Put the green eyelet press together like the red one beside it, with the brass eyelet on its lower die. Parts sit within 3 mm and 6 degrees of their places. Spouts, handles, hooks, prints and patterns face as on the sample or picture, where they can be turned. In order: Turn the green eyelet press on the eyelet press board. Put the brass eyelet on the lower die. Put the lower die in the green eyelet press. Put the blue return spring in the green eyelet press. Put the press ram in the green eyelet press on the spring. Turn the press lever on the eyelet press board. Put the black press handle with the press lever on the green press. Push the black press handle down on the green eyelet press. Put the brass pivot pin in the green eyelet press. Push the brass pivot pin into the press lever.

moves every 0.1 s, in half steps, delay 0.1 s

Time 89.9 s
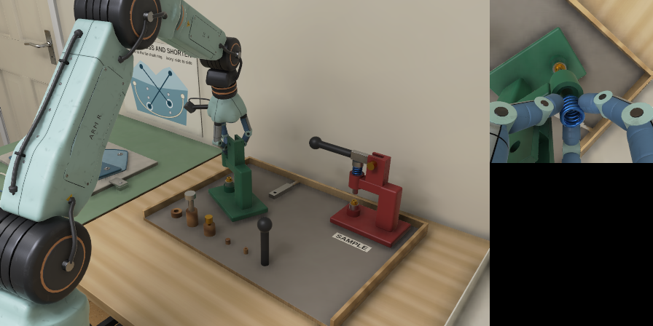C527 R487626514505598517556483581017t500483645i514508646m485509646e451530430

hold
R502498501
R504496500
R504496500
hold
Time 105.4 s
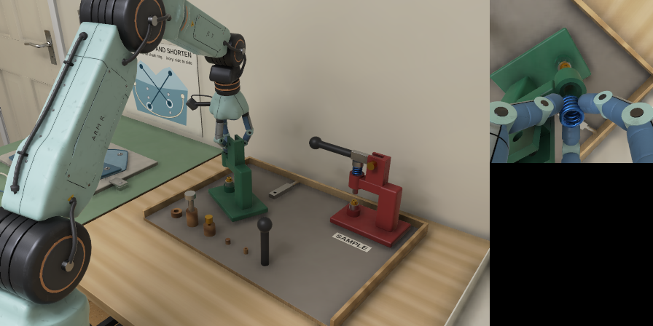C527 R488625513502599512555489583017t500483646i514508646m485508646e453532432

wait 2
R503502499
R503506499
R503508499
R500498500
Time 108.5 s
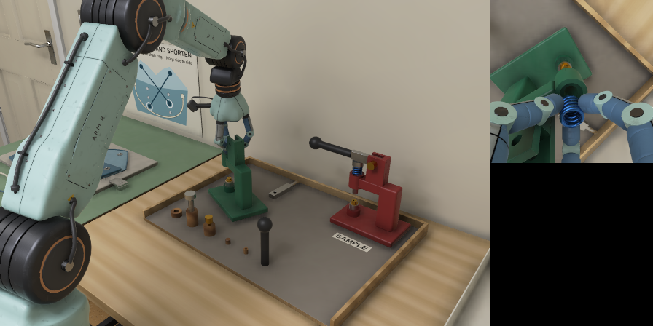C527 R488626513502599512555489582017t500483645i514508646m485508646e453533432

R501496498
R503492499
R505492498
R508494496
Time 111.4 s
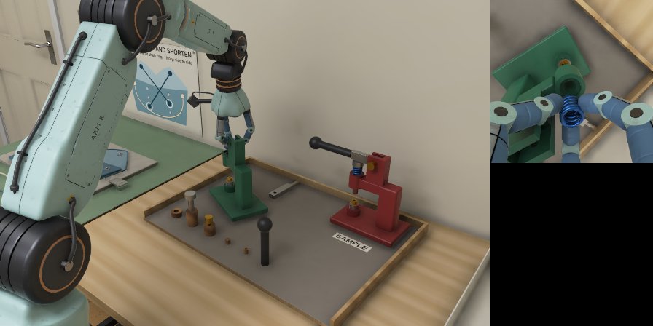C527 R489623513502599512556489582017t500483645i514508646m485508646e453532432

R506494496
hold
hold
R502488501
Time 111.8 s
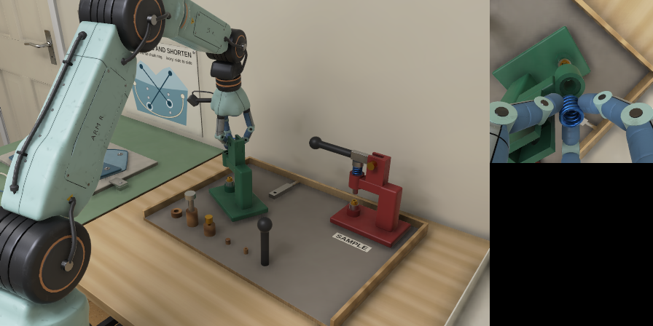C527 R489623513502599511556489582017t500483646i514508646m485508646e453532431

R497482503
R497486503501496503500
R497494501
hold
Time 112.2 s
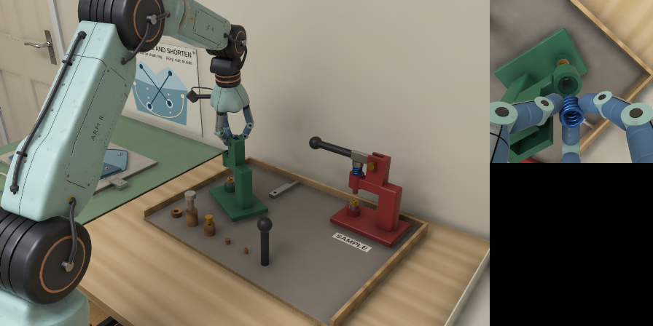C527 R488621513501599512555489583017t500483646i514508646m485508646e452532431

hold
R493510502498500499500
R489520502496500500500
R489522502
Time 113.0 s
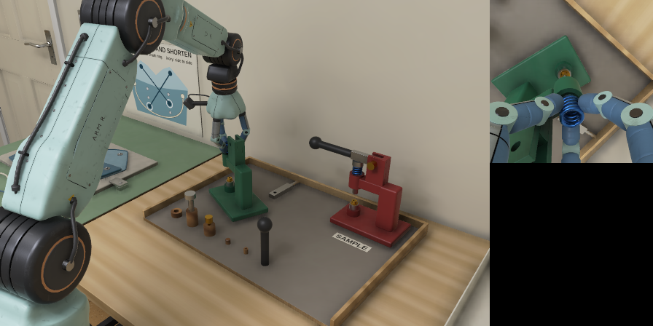C527 R486625514501599510555491583017t500483646i514508646m485508646e452533433

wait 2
R500504500
R500508500
R500508500
R500508500
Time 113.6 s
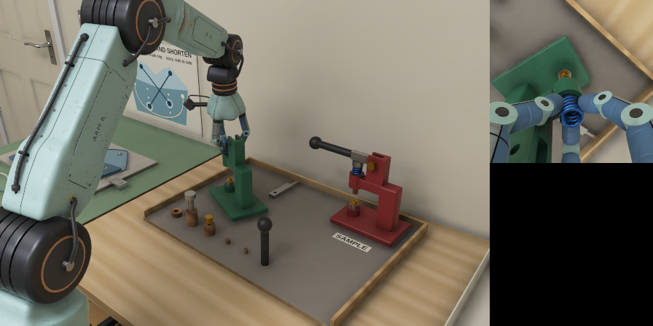C527 R486626514501599510555491583017t500483646i514508646m485508646e452533433

R500508500
R500500500
hold
hold
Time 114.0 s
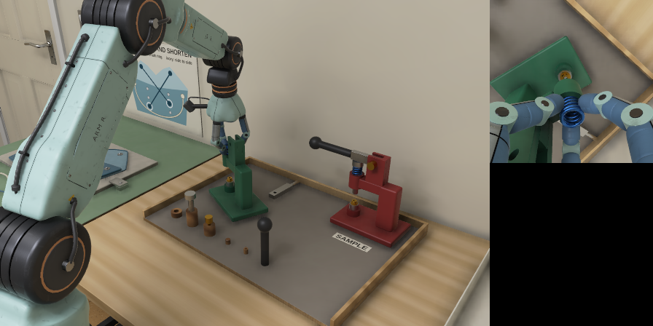C527 R486627514501599510555491583017t500483646i514508646m485508646e452534434

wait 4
R500502500
R500508500
R500500500
hold
hold
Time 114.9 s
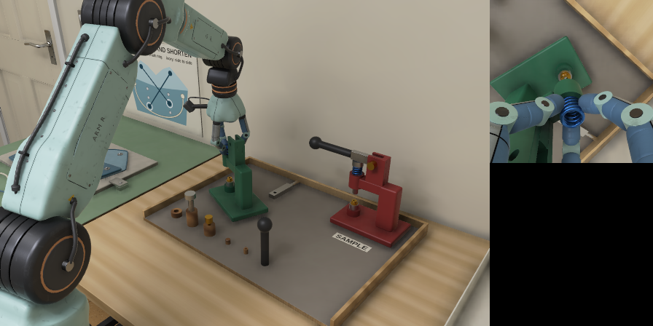C527 R486627514501599510555491583017t500484646i514508646m485509646e452534434

hold
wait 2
Rt501508496i490493495m511494495
Rt500504498i495497498m505497498
Rt500499500i501500500m499500500
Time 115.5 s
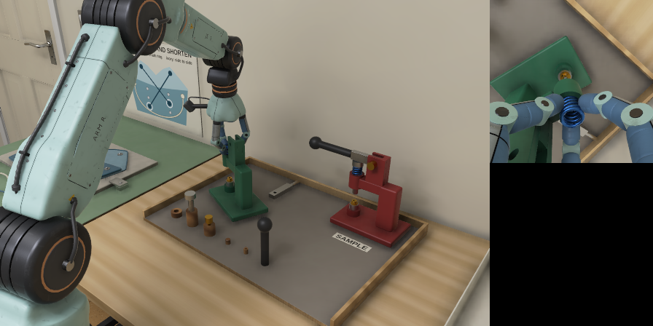C527 R486627514501599510555491583017t500483646i514508646m485509646e452533434

Rt500498500i502501500m498501500
Rt500496500i504502500m496502500
Rt500492500i508505500m493504500
Rt500492500
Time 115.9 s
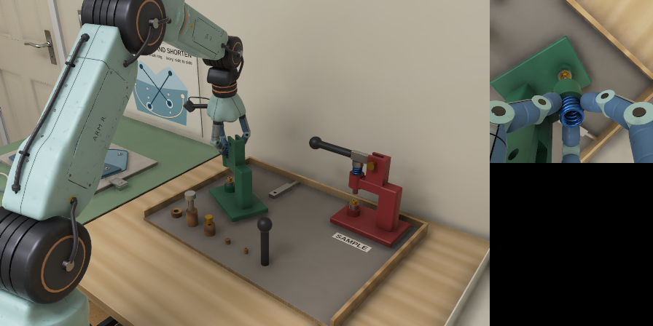C527 R486627514501599510555491583024t500480646i517510647m482510646e452533434

Ri505503500
hold
Rt500500501
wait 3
R500476500
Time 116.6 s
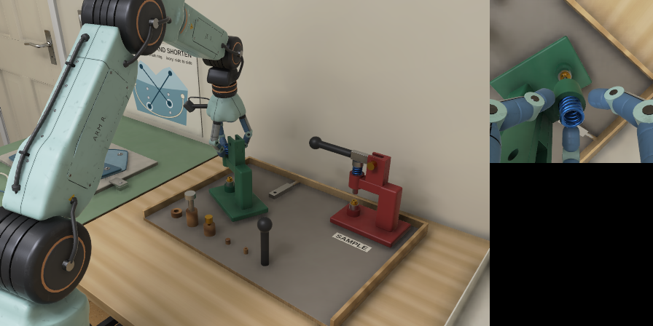C527 R486627514501599510555491583037t500473647i523513647m477513646e452533434

R498448499t500498500i502501500m498501500
R497422497
R498404495m499501500
R496394494
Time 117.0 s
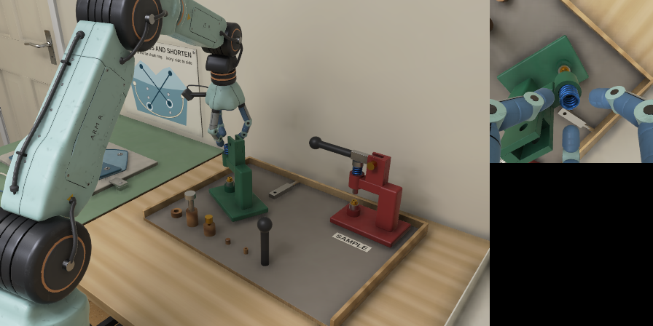C527 R485614514501599510555491583040t500472647i525514647m475514646e450530430

R496394494500498500500
R496394492
R496394492500498500500
R496394494
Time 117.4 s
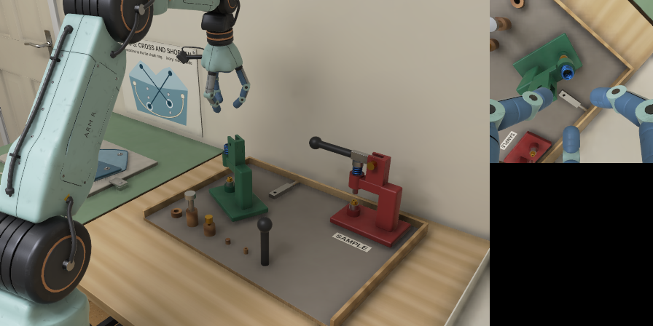C527 R484591512501599511554491584041t500472647i525514647m475514647e449526426

R496394494
R494396493500498500500
R492398488
R481406471501496498500
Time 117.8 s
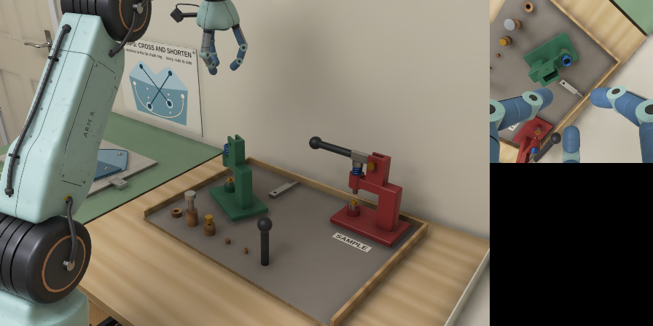C527 R483567511501599511553490584041t500472647i525514647m475514647e449527427

R469420452501494498500
R455448432503492497500
R446478420503492497500
R445514418503490497500
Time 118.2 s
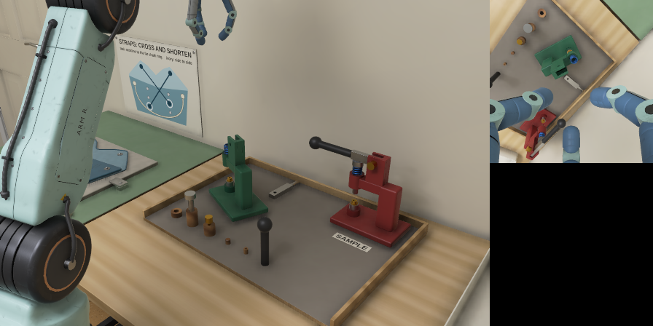C527 R477553501502599513550488586041t500472647i525514647m475514647e444521418

R451546426504490495500
R468574450503490497500
R483594472503490499500
R492606488503492499500
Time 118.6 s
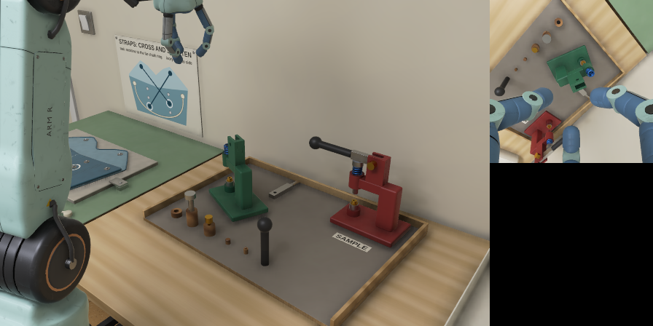C527 R467562486504599516543483589041t500472647i525514647m475514647e435511395

R494606493503494497500
R496606494503494497500
R498606495503492497500
R498606495503492497500
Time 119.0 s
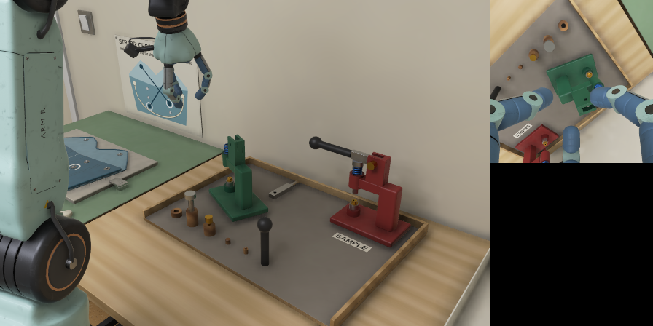C527 R465585484505598519537480591041t500472647i525514647m475514647e434510391

R498606495503494497500
R496608494503494499500
R498606495503492499500
R498602495503494497500
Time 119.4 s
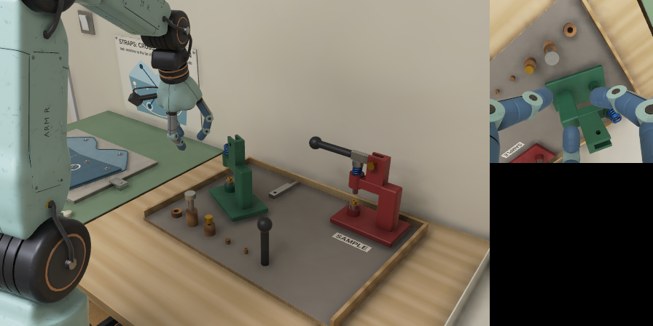C527 R465609483506598521532478592041t500472647i525514647m475514647e435511395

R498598495503494497500
R497576497503494497500
R497554497
R499528497
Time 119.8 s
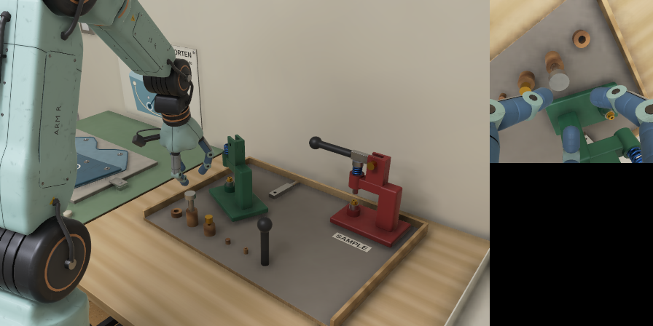C527 R464629482507597524527475593041t500472647i525514647m475514647e438514403

R500508500
R500500500
hold
R500502500
R499518497502498501500
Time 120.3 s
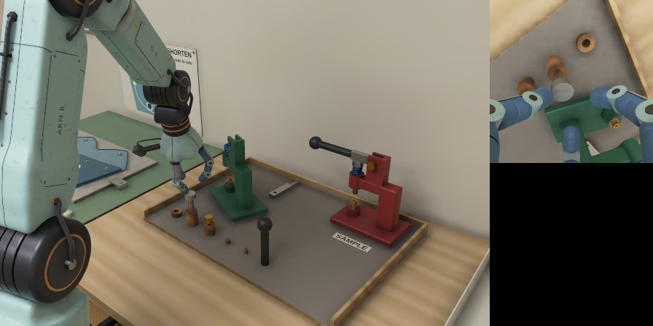C527 R464633481507597524526475593041t500472647i525514647m475514647e439514405

R498534495
R498538495502500501500
R499534497
R501520498
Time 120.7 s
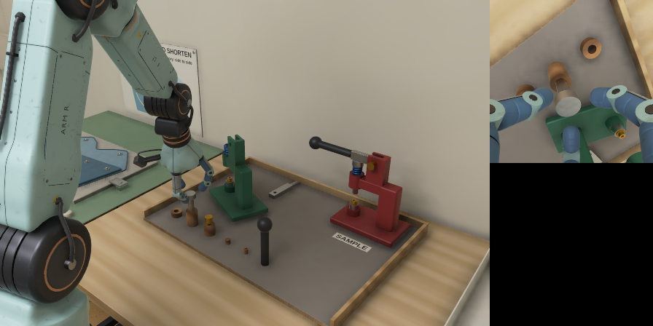C527 R464640481506597525526474593041t500472647i525514647m475514647e440515408

R500506500
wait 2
Rt500506500i496497500m504498500
hold
Rt500506500i496497500m504498500
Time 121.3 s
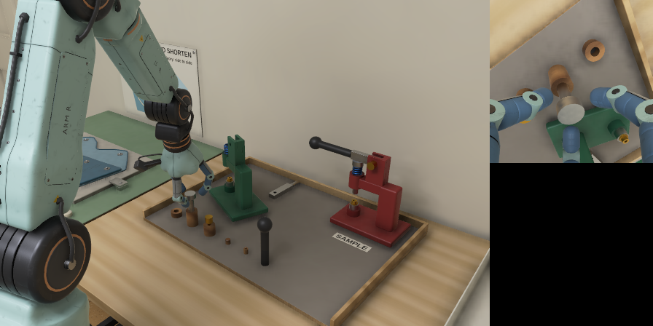C527 R464641481506597525526474593040t500473647i525514647m476514647e441516410

Rt500506500i495498500m504498500
Rt500506500i495498500m504498500
Rt500506500i495498500m504497500
Rt500500499i495497500m504497500
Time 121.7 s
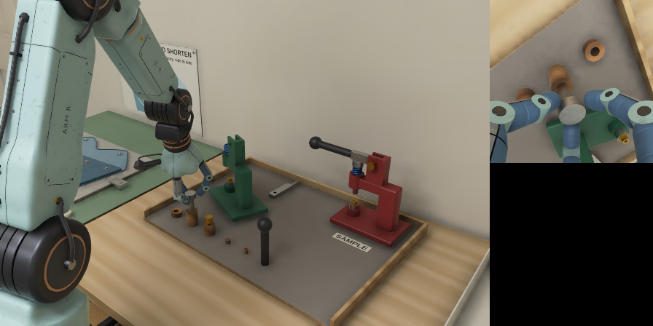C527 R464641481506597525526474593027t500480647i519511647m481511647e441516410

Rt500503499i499499500m501499500
Rt500509496i492495496m508495496
Rt500515493i485491491m516492491
Rt500518491i480488487m521489488
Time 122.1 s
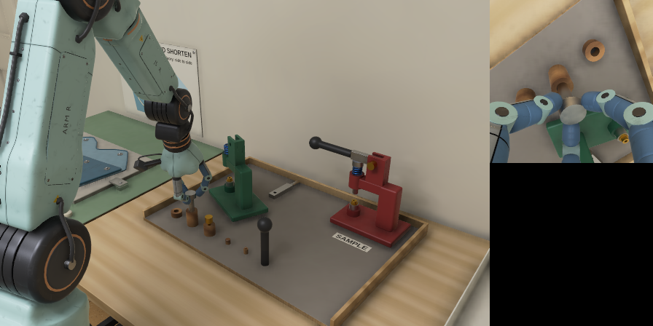C527 R464641480506597525526474593022t500482647i517510647m482510647e441516410

hold
hold
hold
R500480500501500498500
R500462500
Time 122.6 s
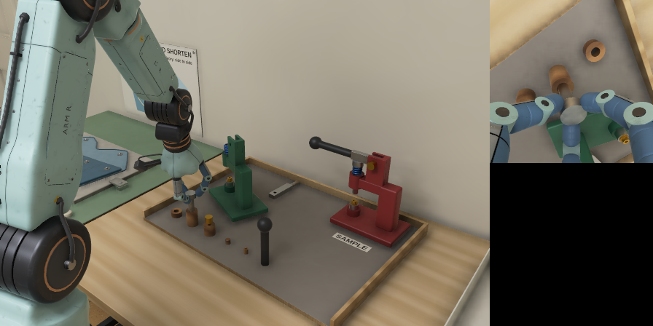C527 R464641480506597525526474593020t500483646i516509646m483510646e441516410

R500452500
R500448500
R501440503
R501428503500502500500
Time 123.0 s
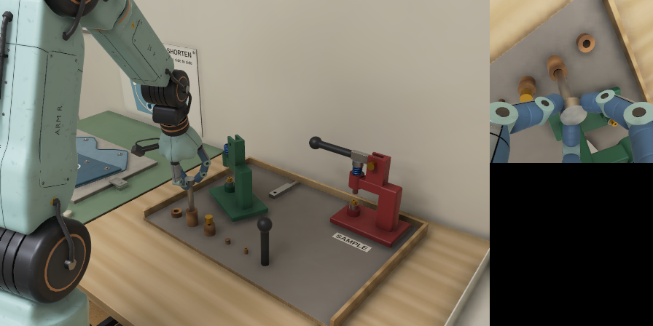C527 R464630481507596525526474593020t500483646i516509646m483510646e438514403

R502414505500506500500
R505406508500508500500
R508400512500508500500
R510402514498508499500
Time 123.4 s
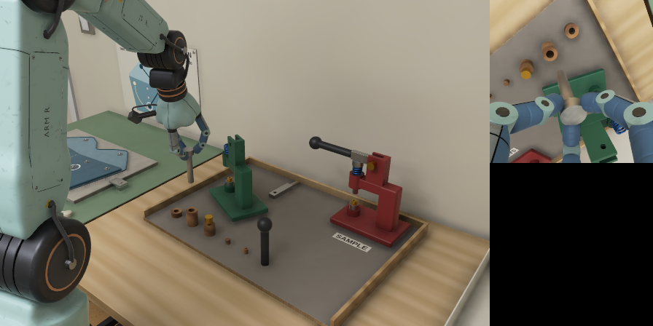C527 R465611482508596525530473592020t500483646i516509646m483510646e435511394

R517410528498510499500
R526420544500512500500
R539446561500512500500
R551468575500512500500
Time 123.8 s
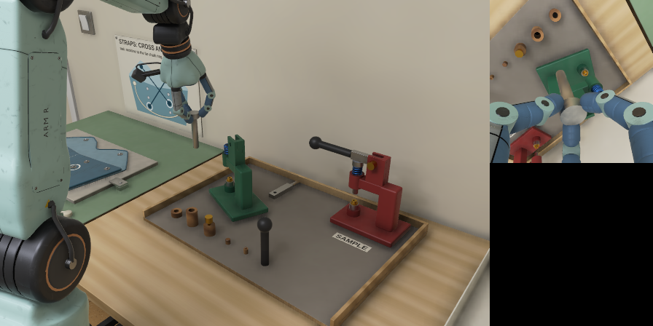C527 R471591491511597524538474589020t500483646i516509646m483510646e436512397

R555488582500510500500
R554500584503510499500
R547522573503510499500
R540540560501508498500
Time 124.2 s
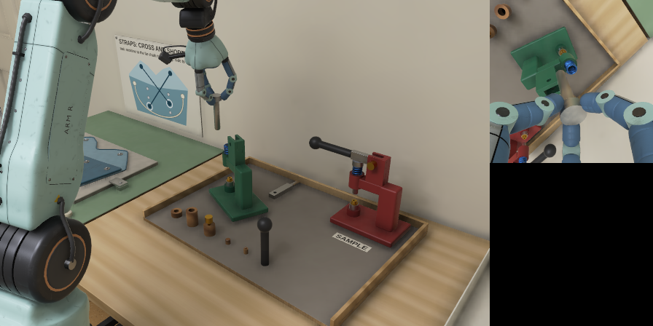C527 R481591507512597523544474586020t500483646i516509646m483510646e441517411

R525546537501506498500
R510542514
R501524503t500516493i481490489m520489488
hold
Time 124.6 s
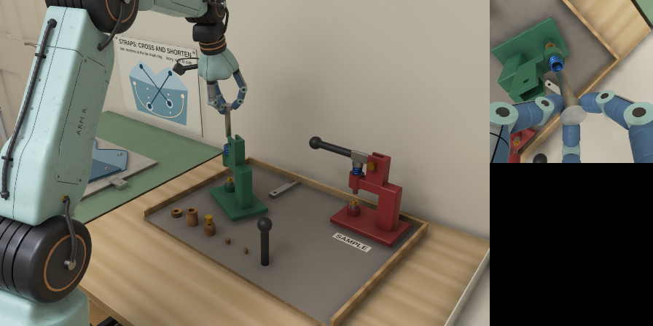C527 R486600514513597522547474584020t500483646i516509646m483510646e445523421

hold
hold
R499512497497500501500
R497522497494500504500
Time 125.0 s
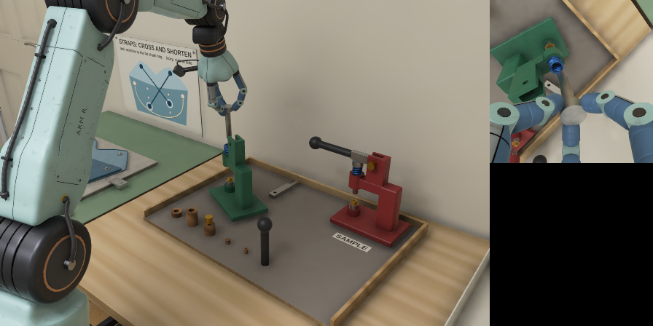C527 R485601514513597522547475585020t500483647i516510646m483510646e446523421

R499516497
hold
hold
R498500499
